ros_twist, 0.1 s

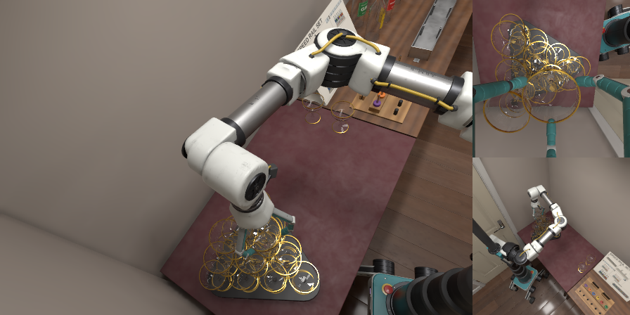R 513 7 395, 0 0 -100, -65 76 0, 81, tips 0 -47 199, 40 24 199, -41 24 199. Base. Camera 388 194 1069, 29 -47 -83, -95 -23 -20

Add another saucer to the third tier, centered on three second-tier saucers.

twist: {linear: {x: 0.009, y: -0.003, z: -0.050}, angular: {x: 0.00, y: 0.00, z: 0.00}}
gripper: {position: 0.067}
thumb: {thumb_x: 0.000, thumb_y: 0.000, thumb_z: 0.000}
index: {index_x: 0.000, index_y: 0.000, index_z: 0.000}
middle: {middle_x: 0.000, middle_y: 0.000, middle_z: 0.000}
cmd_vel: {linear: {x: 0.000, y: 0.000}, angular: {z: 0.00}}
